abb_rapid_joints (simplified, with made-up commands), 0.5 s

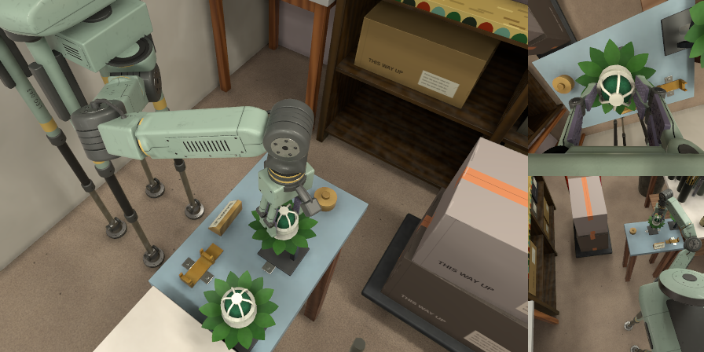R joints 55 115 -82 72 -68 105 45, 773 -149 1000, 0 -1 -100, -40 -92 1, 59. Torso joints 565. Base. Camera 960 -496 1669, -33 49 -81, 84 54 -1
MoveAbsJ [55.0,115.3,-81.9,71.9,-68.0,104.8,45.3], v10, fine, tool0;
g_MoveTo 59.5;
Set_torso [564.9];
Set_base [0.0,0.0,0.0];

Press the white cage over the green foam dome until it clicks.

MoveAbsJ [55.1,115.3,-81.9,72.0,-68.0,104.9,45.3], v10, fine, tool0;
g_MoveTo 76.0;
